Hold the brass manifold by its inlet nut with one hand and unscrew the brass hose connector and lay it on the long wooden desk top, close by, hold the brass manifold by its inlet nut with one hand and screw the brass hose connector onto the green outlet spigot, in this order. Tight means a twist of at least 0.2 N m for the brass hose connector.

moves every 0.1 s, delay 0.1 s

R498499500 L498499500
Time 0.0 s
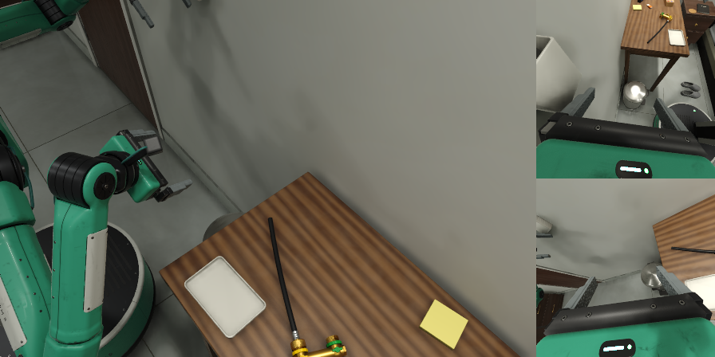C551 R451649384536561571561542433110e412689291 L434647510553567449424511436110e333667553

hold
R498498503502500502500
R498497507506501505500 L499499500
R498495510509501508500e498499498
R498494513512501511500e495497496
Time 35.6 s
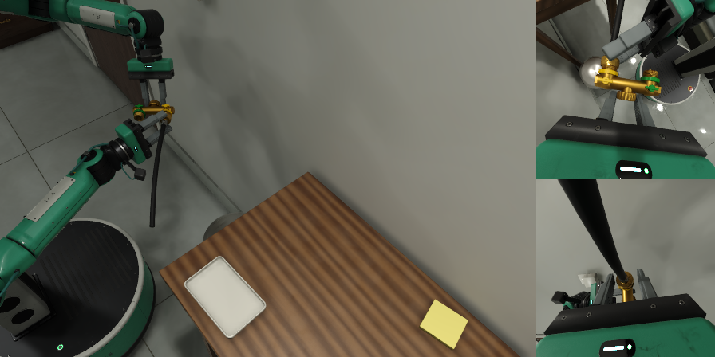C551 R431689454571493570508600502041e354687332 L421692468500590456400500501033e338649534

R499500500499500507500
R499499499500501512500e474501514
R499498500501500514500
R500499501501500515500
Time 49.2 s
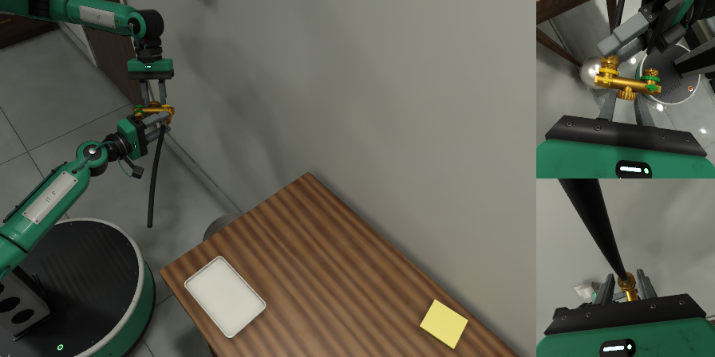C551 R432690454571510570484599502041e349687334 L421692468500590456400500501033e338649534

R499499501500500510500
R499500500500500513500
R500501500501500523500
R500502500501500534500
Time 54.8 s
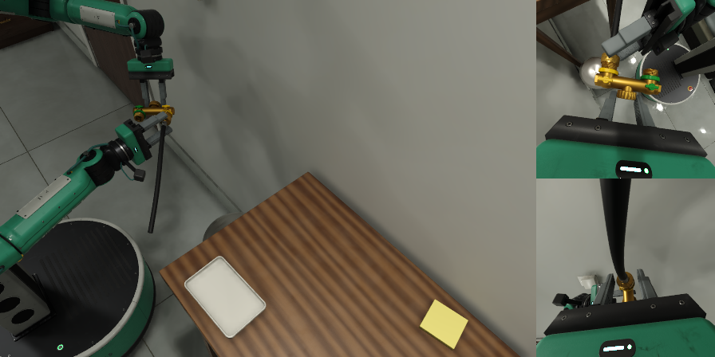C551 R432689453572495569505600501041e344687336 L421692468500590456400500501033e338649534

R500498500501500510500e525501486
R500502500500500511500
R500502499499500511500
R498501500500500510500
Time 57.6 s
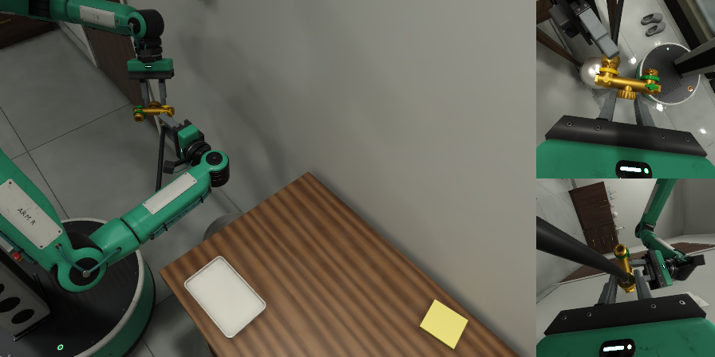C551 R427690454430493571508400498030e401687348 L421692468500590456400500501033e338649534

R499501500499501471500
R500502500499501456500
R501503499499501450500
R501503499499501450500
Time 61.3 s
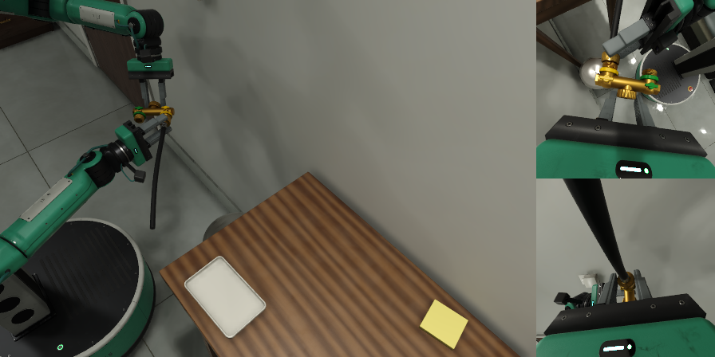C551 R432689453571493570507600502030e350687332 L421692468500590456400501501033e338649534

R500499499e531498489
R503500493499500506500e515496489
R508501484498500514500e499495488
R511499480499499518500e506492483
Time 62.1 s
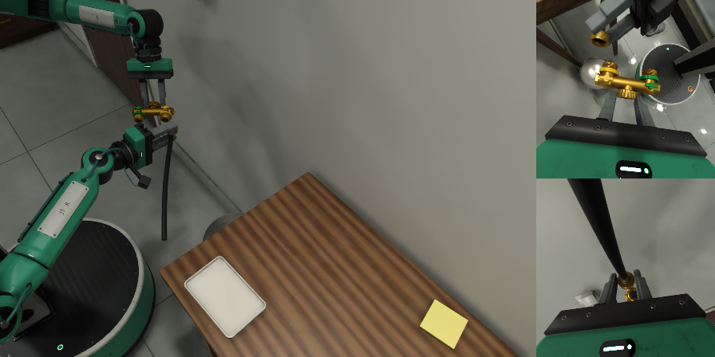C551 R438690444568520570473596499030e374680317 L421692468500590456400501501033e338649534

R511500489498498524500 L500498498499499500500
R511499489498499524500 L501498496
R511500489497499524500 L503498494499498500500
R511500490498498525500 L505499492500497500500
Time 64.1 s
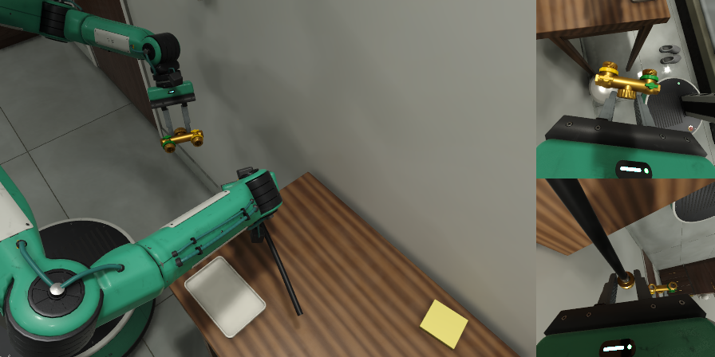C551 R483690399481574565405503468030e433620299 L441693443514587452404499471033e353653515

R531510465499494501500 L510499487499495500500
R525521471498495501500 L508498489499496500500
R512537485 L506498490499497499500
R502548497499499500500e503530522 L505498493499497499500
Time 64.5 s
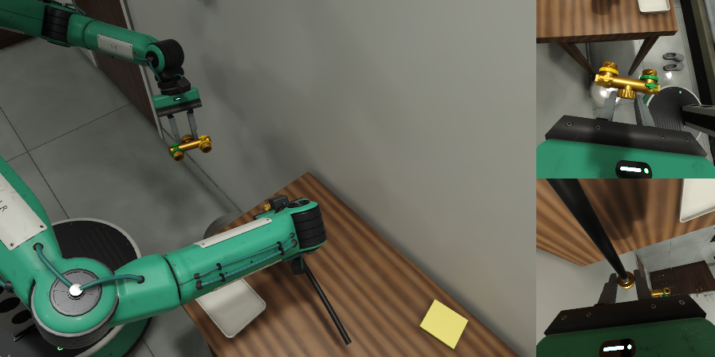C551 R500695381472574561409500458030e436629305 L447693436518586452407498463033e357653510

R498546501e502527521 L503498495499498500500
R498537502e501523518 L501498496
R498527501e501517515 L500498498
R497518500
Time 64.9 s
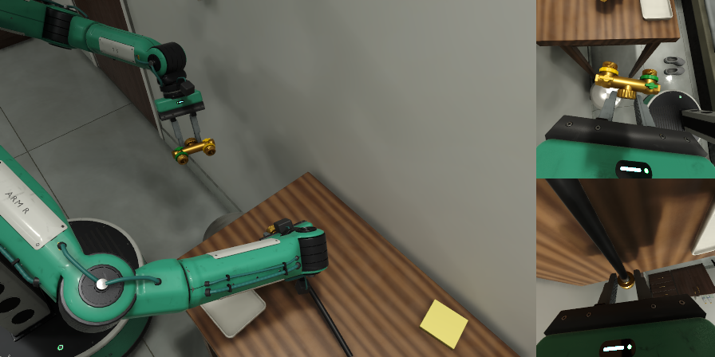C551 R501714380471574561410500457030e436640313 L449693433519586452408498460033e358653508

R498507500
hold
hold
hold
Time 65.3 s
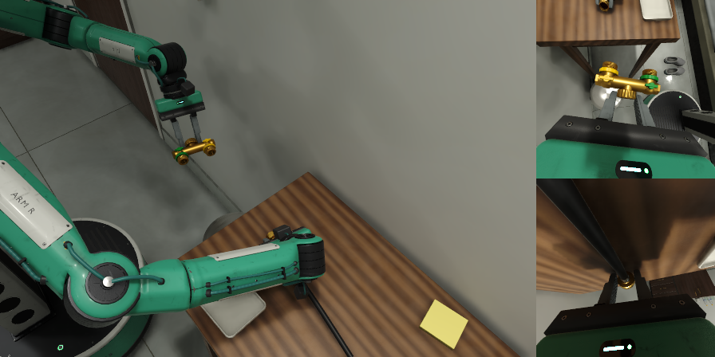C551 R501719380471574561410500457030e436643315 L449693433519586452408498460033e358653507

hold
hold
R498497501 L498497501
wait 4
R499500500
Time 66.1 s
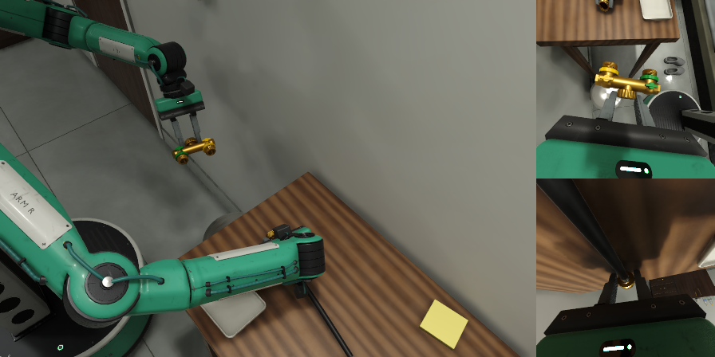C551 R501719380471574561410500457030e436643315 L449693433519586452408498460033e358653508

R499502500
R498503500
R498498500 L499499500
hold
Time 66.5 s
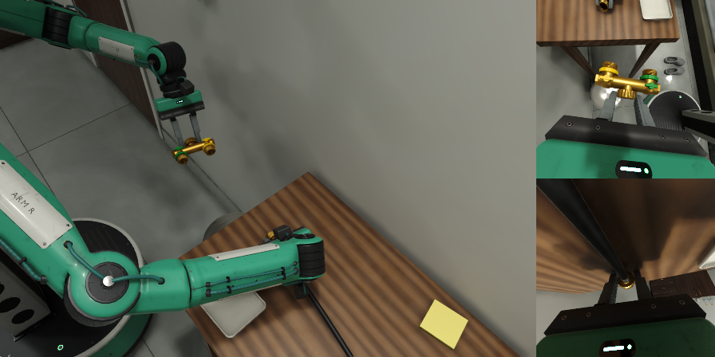C551 R501719380471574561410500457030e436643315 L449693433519586452408498460033e358653508

hold
hold
hold
hold
R499498500500500500518
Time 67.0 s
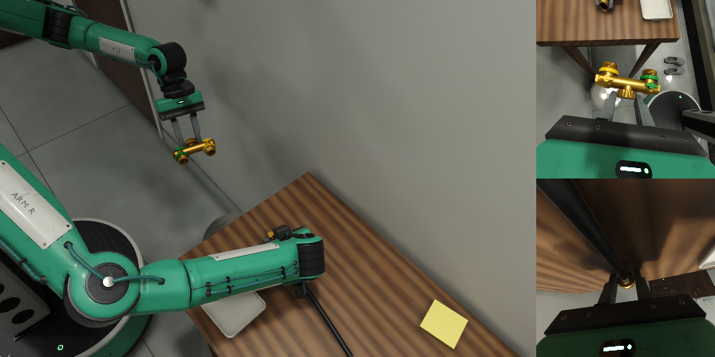C551 R501719380471574561410500457030e436643315 L449693433519586452408498460033e358653508

hold
hold
hold
R499498499500500500510
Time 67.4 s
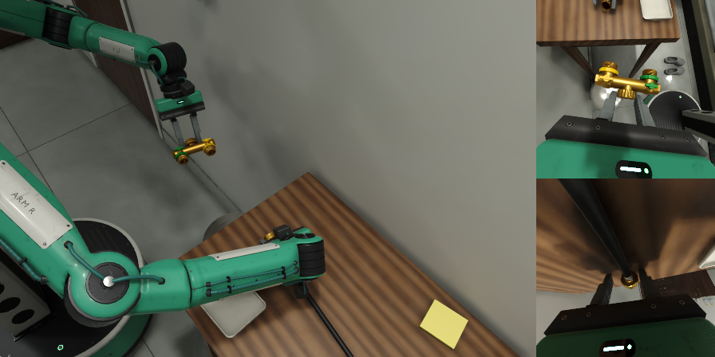C551 R501719380471574561410500457048e436643315 L449693433519586452408498460033e358653508

R500494496
R502489493500500500504
R504483489 L498498500
R504480488
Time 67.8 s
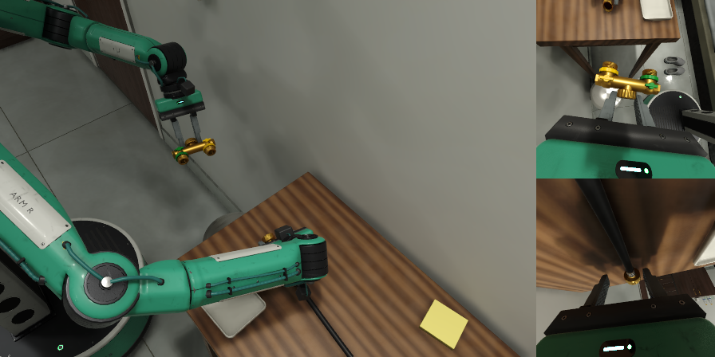C551 R502716378471574561410500457062e436642314 L449693433519586452408498460033e358653508

R503482490
R501487494
R500493497
R499497499
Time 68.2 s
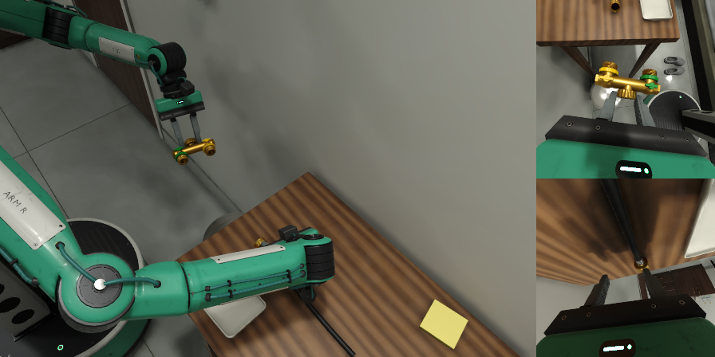C551 R504710374471574561410500457062e437638312 L449693433519586452408498460033e358653508

hold
hold
hold
hold
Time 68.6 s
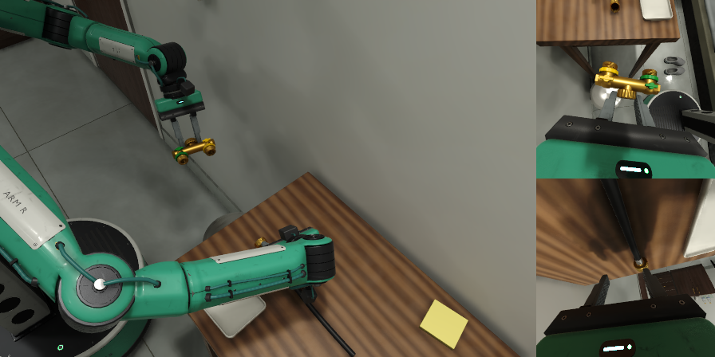C551 R504710374471574561410500457062e437638311 L449693433519586452408498460033e358653508

hold
hold
hold
hold
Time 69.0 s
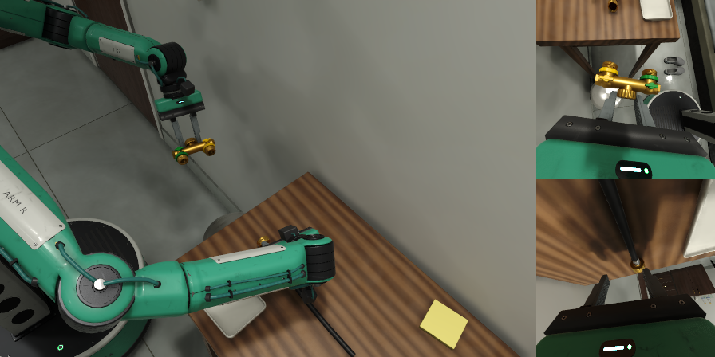C551 R504710374471574561410500457062e437638311 L449693433519586452408498460033e358653508

R491502496501495500500
R485506493503490501495
R484509496503490501500
R486511502502493501492
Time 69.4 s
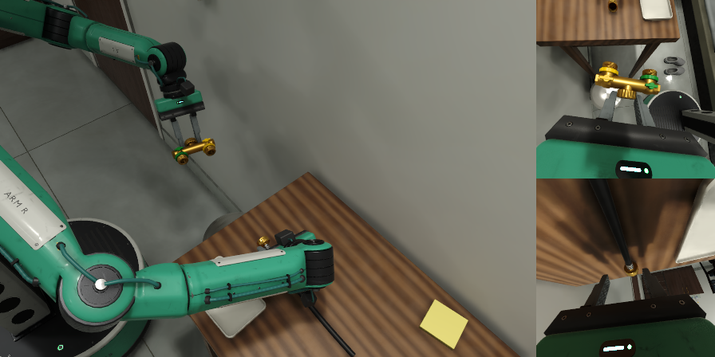C551 R500712372464572560414500449057e437639312 L449693433519586452408498460033e358653508

R488512507501496500500
R490511510500498500495
R492509509
R494506506
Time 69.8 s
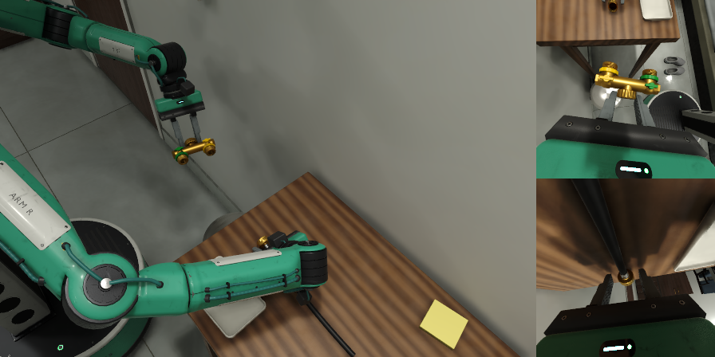C551 R496718375460571558417500444048e436642314 L449693433519586452408498460033e358653508

R496502503
hold
hold
R499499500500501499469
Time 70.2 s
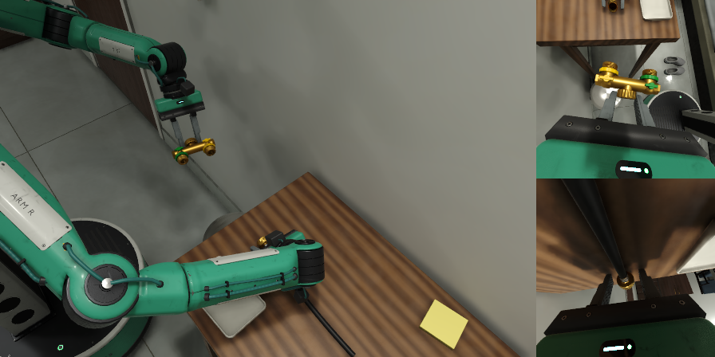C551 R495719376460571558417500444048e436644315 L449693433519586452408498460033e358653508

hold
R499498500500500500500
hold
hold
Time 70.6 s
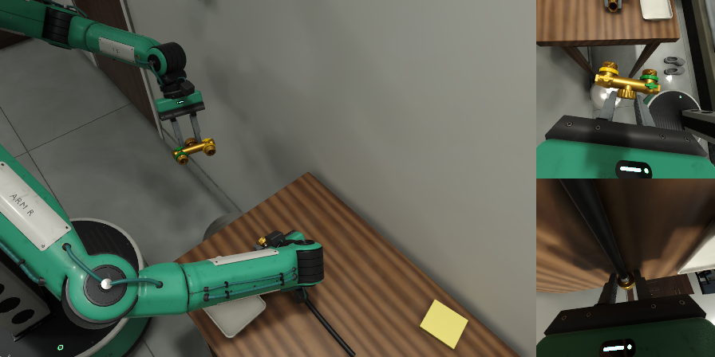C551 R495719376461571559417500444030e435644315 L449693433519586452408498460033e358653508

hold
R498487500 L498498502
R498473500 L497498504500501500500
R499458499e503477485 L496498506500502500500
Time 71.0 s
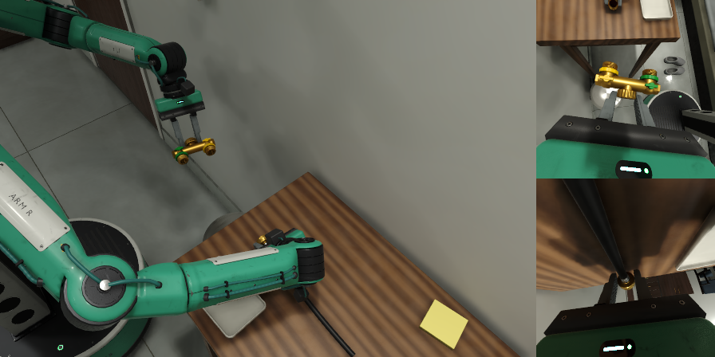C551 R495716376461571558417500444030e435643314 L449693434519586452408498460033e358653508

R498448500e503471483 L496498508500503500500
R495446504500501500500e500470482 L496497510500503499500
R489453511501502500500e498472483 L495497511499503499500
R478471524501505499500 L494498513499504500500
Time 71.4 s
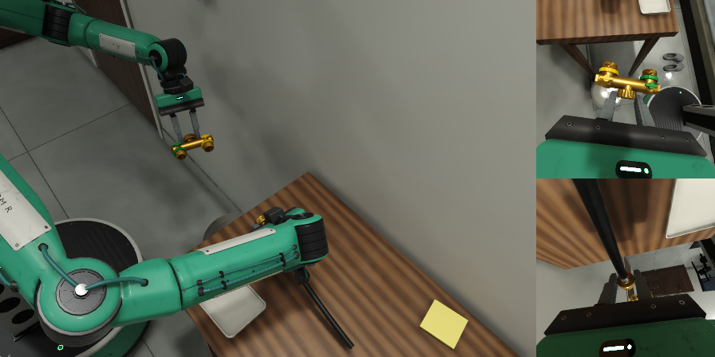C551 R494695378462571559416500445030e435630305 L448693438517586452407499464033e357653510

R469488536500508498500 L494499516500505500500
R465497541500509498500 L494499516500505500500
R464498541500509497500 L493499516500505500500
R464498541500509497500 L493498516499505500500
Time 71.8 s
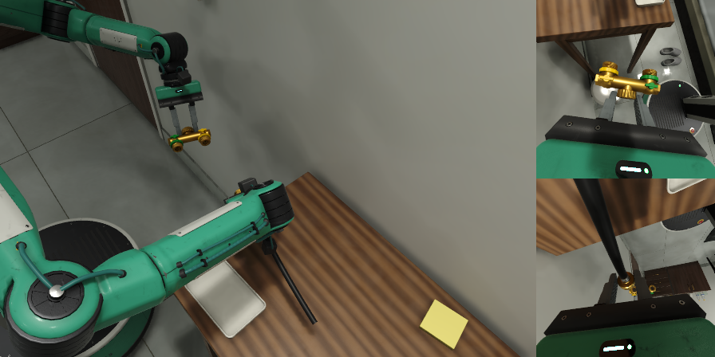C551 R483690391469572562411502454030e433621298 L446693443514586451405498470033e355652514

R465498541500509498500 L494498516499505500500
R464498542500509498500 L494498516500505500500
R465498542500509497500 L494498516500505500500
R464498541500508497500 L494498516500505500500
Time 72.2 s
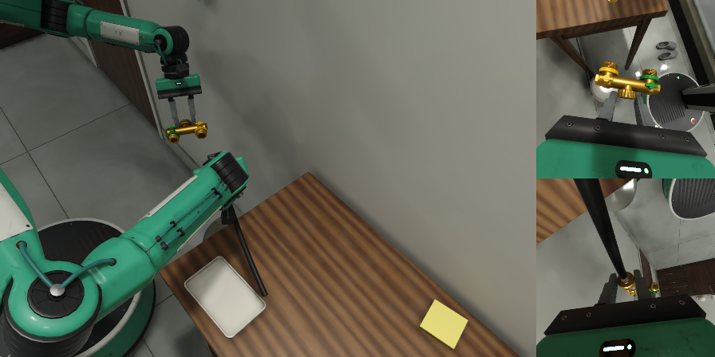C551 R465690412482574565405505468030e433620298 L444693451509586449402498479033e353651518

R465498539500508496500 L493498516500505500500
R471499532501507490500 L493498516499505500500
R478501523502506483500 L494498515499505500500
R483501517502505478500 L494498515500505500500
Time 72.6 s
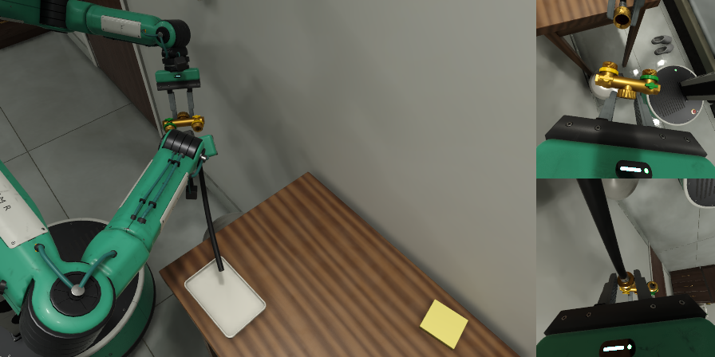C551 R452690427499575567404517479030e433628302 L441693458505585448401498487033e352650521

R485500513502503476500 L494498515500505500500
R487500512503503476500 L494498514500505500500
R488500512503504476500 L494499513500504500500
R488500511502504476500 L495499511499503500500
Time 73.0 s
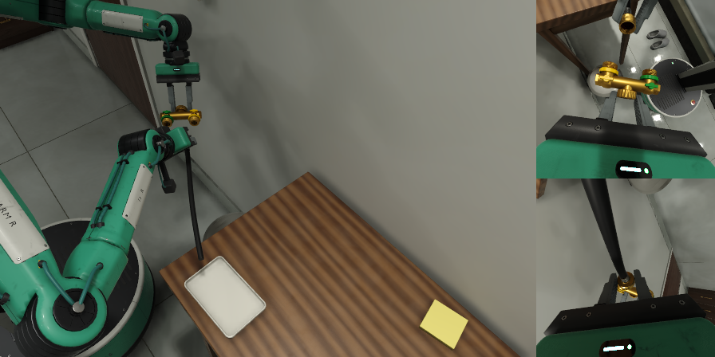C551 R446691433527567569415550485030e425642303 L439693465501586449400498494033e350648524

R487499511502504475500 L496498509499503499500
R486499511502504476500 L497498507
R486499511502504476500 L497498505500501500500
R486499511502503475500
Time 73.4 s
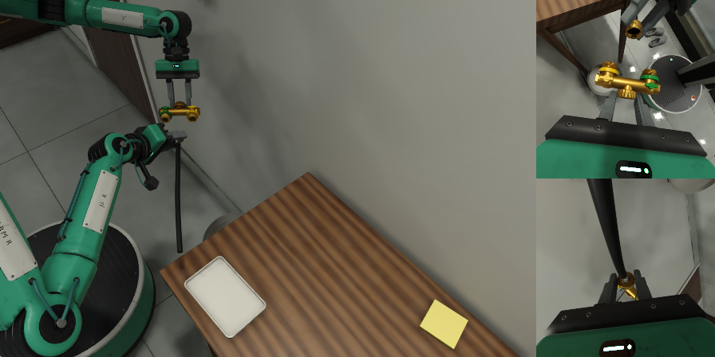C551 R441691438553550569437578492030e407663307 L438693468500585448400498498033e349648526

R486498511502503475500
R485497511502503476500e448527518
R484497511502504476500e449523519
R486498512502503476500
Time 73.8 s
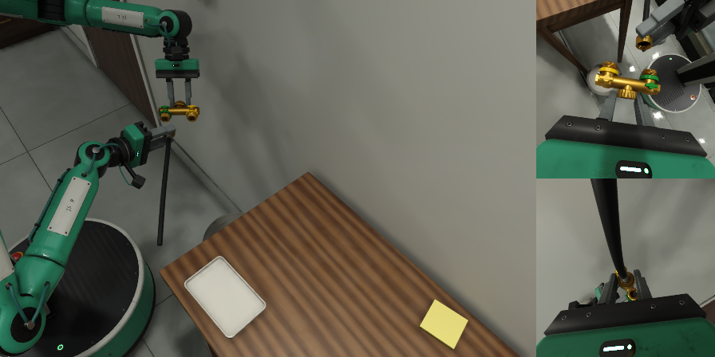C551 R435690443570525567469595497030e384677314 L438693469499586448400498498033e349647526

R489498514502502476500
R493498513501501479500
R496498512500500482500
R498498509500500486500
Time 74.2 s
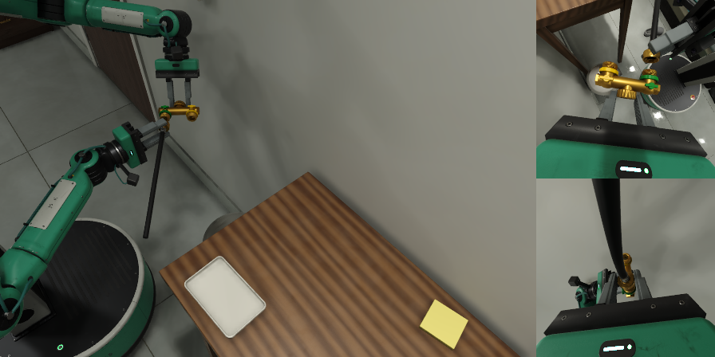C551 R432690448576501565498600500030e368684323 L438693469499586448400498498033e349647526

R499498507500500490500
R498498504500500495500
R499498501
hold
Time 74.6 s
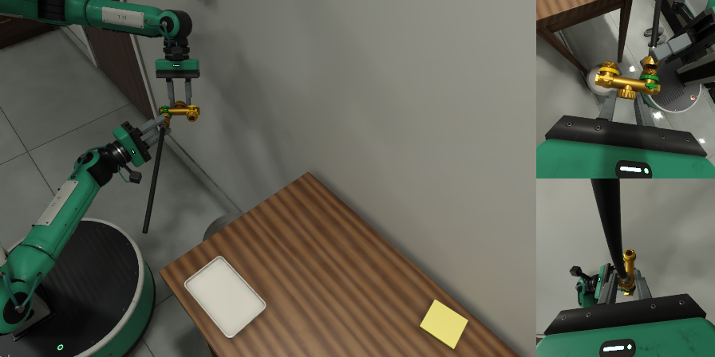C551 R431689451575490565514599500030e370685326 L438693469499586448400498498033e349647526

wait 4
R499500499
hold
hold
hold
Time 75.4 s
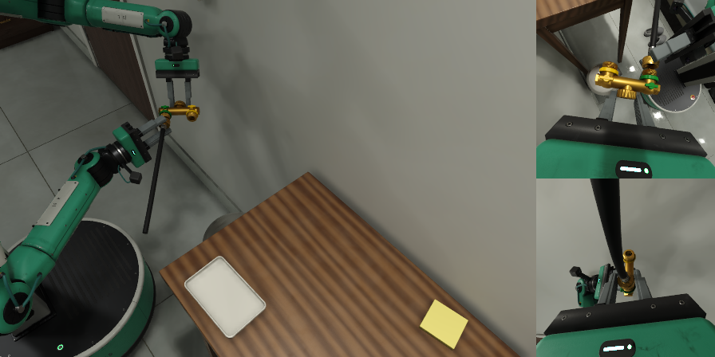C551 R432689451575490565514599500030e370685326 L438693469499586448400498498033e349647526

R499499502501500499500
R498499503503500499500
R498500503504500500500
R498500503503501500500
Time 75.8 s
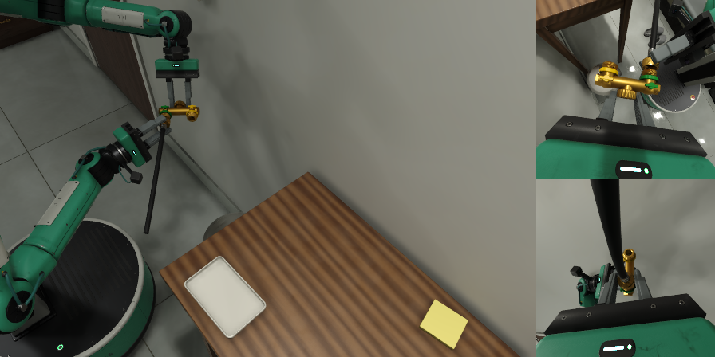C551 R431690452575487565514599503030e371685326 L438693469499586448400498498033e349647526

R499499504
R499499505500500500500
R499499504
R499499503500500501500
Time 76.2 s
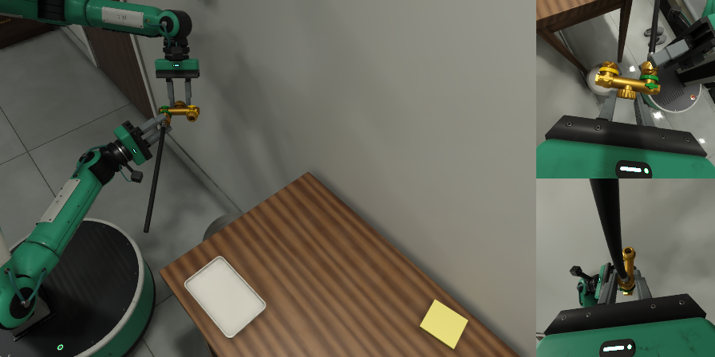C551 R431690454576486564514599505030e371686328 L438693469499586448400498498033e349647526

R499499502500500506500
R499500501499499511500
R499501501499500518500
R500501500499500524500e485502505
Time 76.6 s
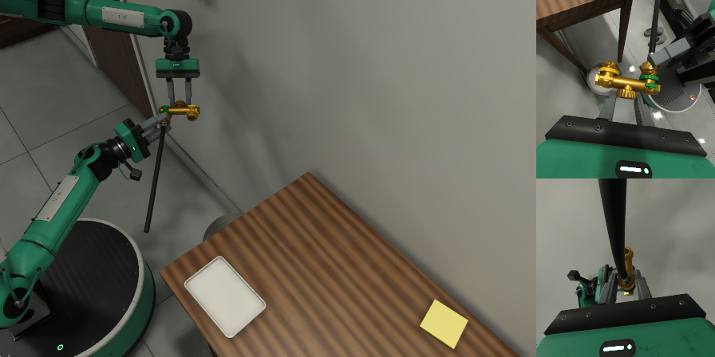C551 R432690454577496564502600505030e368687329 L438693469499585448400498498033e349647526

R500500501500500527500e515500500 L498498498500501500500
R501501501500500529500e547497496
R501502501500500531500e553495499
R501503501499500535500
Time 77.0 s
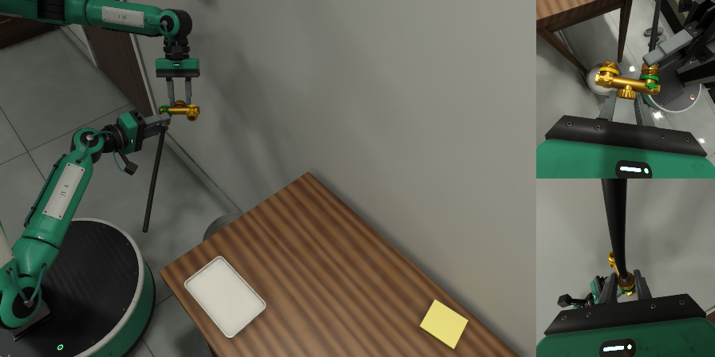C551 R431691454571529564460592504030e373686329 L438693469499586448400498498033e350647526

R499502501499500538500
R498502501499500539500
R498501502500500538500
R498501502500500539500e542490510
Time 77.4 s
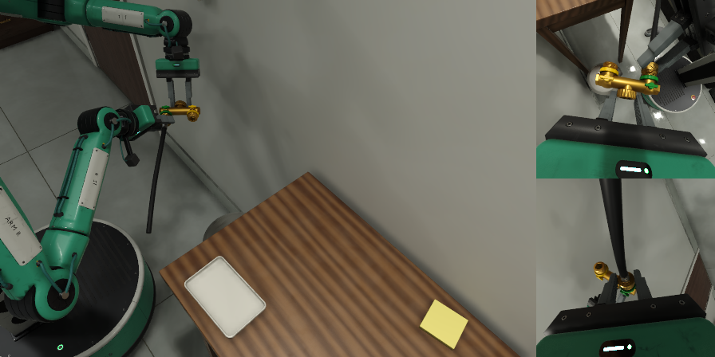C551 R430693454543564564416555501030e392684331 L438693469500586448400498497033e349647526

R498500501499501539500
R498500501499501539500
R497499501499502539500
R497498501499502539500
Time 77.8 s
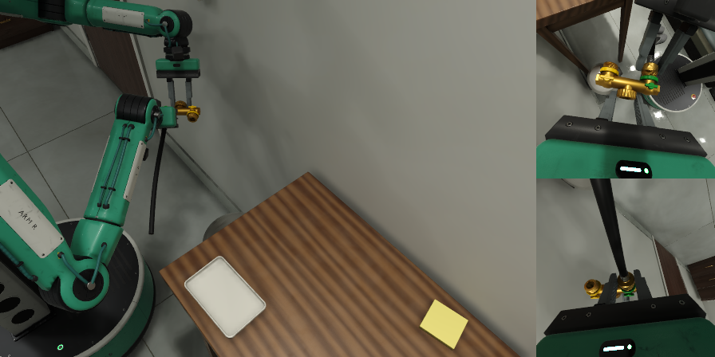C551 R429694454504578563400505499030e407680334 L438693469500586449400498498033e349647526

R497498501499502539500
R498498501499502539500
R498498501498502539500e499507520
R498497500498502539500
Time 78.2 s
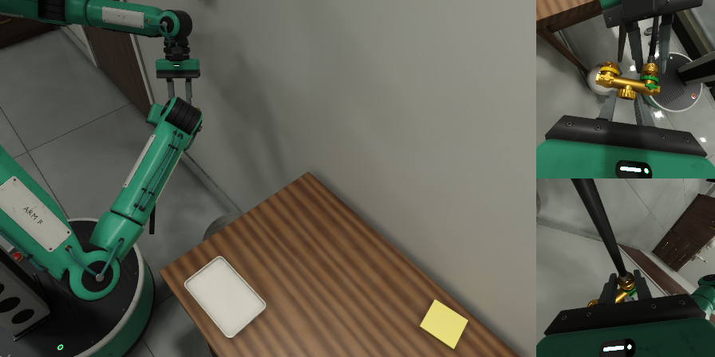C551 R427693454453564561418442499030e411680340 L438693469499586449400499499033e349647526

R497497499498502538500
R497497499497502538500
R497497499497501538500
R498497498497501538500
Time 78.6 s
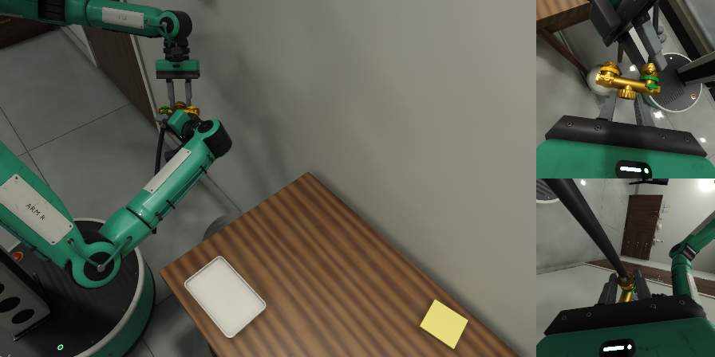C551 R426692454425529560464407500030e409683348 L438693469499586449400498499033e349647526

R498497498497500534500
R498498498498500527500
R498499498498500517500
R498499498498500508500
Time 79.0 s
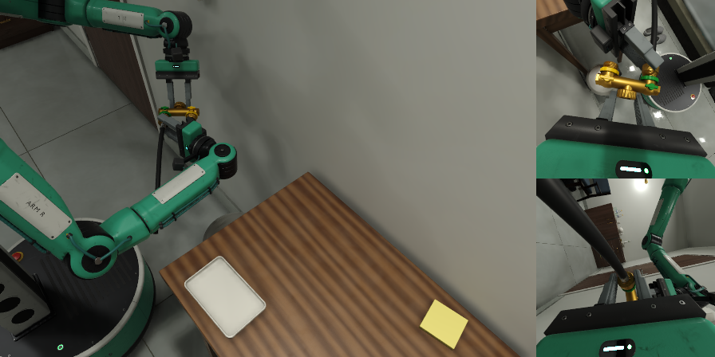C551 R426691454420493560510400502030e405687355 L438693468499586448400498499033e349647526

hold
R499500499
hold
R498499500500500500500
hold
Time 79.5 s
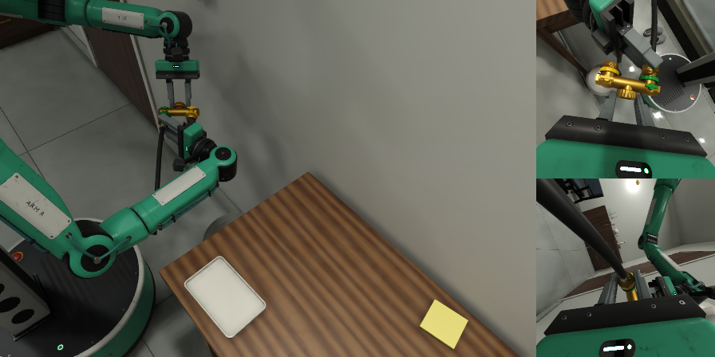C551 R426691454421490560514401502030e404687356 L438693468499585448400498499033e349648525

hold
hold
R499499500
hold
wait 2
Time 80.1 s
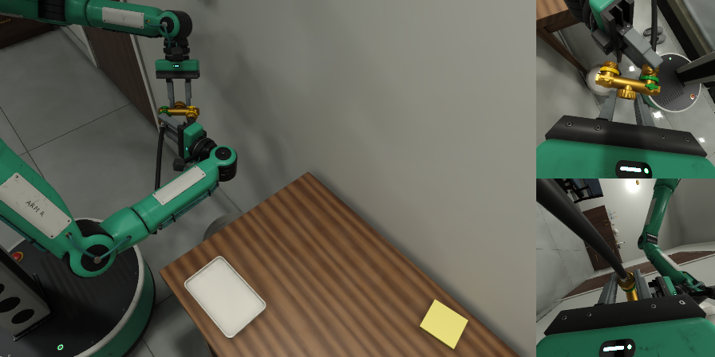C551 R426691454421490560514401502030e404687356 L438693469499586448400498499033e349647526

R498499500500500500511
hold
hold
L499498500
hold
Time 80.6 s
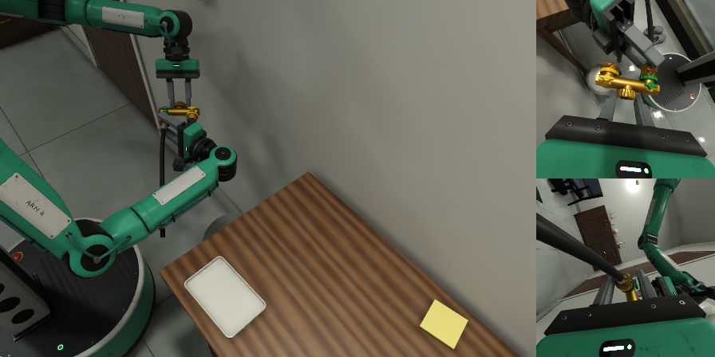C551 R426691454421490560514401502041e404687356 L438693469499586449400498499032e349647526

R499499500499500500500e494504509
Re486507518
R497499500e482508523
Re483507524
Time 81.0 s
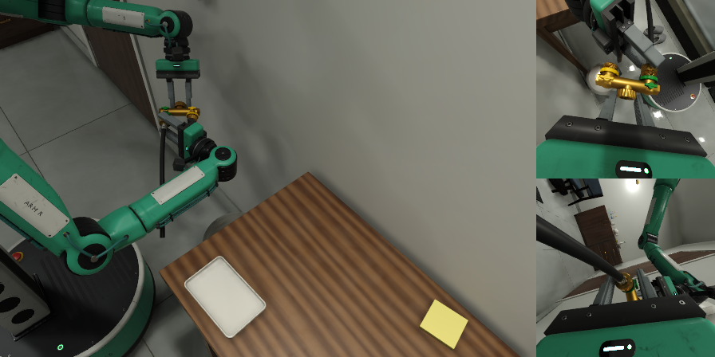C551 R426691454421490560514401503041e400689359 L438693469499586449400498499033e350647526

R498500500501503490500e486506515
R500502500504509469500
R502503499505511454500
R502502499504506449500
